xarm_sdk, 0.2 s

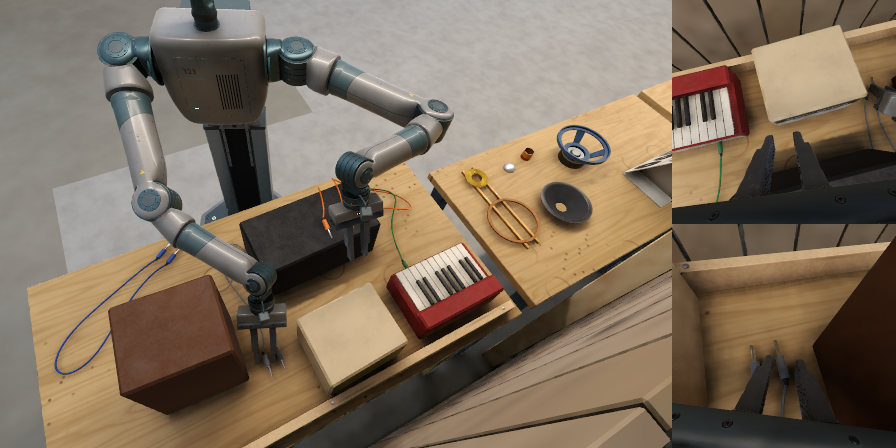R 812 124 25, 57 -1 -82, -1 -100 0, 34. L 610 385 252, 33 10 -94, 30 -95 0, 28. Base. Camera 1093 215 1168, -53 11 -84, 9 99 8
right.set_servo_cartesian([812.4, 124.0, 25.1, 179.8, -34.9, -0.2])
right.set_gripper_position(223)
left.set_servo_cartesian([610.2, 385.5, 252.3, 180.0, -20.1, 17.4])
left.set_gripper_position(189)
base.move(0.0, 0.0, 0.0)

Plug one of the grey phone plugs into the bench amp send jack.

right.set_servo_cartesian([813.4, 124.2, 20.6, 179.9, -35.1, -0.2])
left.set_servo_cartesian([610.1, 385.2, 252.5, 180.0, -20.1, 17.4])
base.move(0.0, -0.1, 0.0)
